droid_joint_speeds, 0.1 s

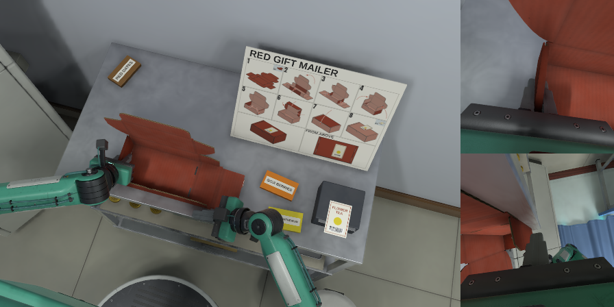R joints 13 36 -37 110 89 -61 117, 434 -53 50, -6 88 -47, -100 -6 1, 0. L joints 29 47 -63 122 7 -76 72, 531 206 31, 67 3 -74, 4 -100 -1, 9. Torso joints 679. Base. Camera 205 -214 1263, 33 10 -94, 31 -95 1

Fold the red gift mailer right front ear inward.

[0.00, 0.00, 0.00, 0.00, 0.00, 0.00, 0.00, 1.00, 0.00, 0.00, 0.00, 0.00, 0.00, 0.00, 0.00, 1.00, 0.000, 0.000, 0.000, 0.00]
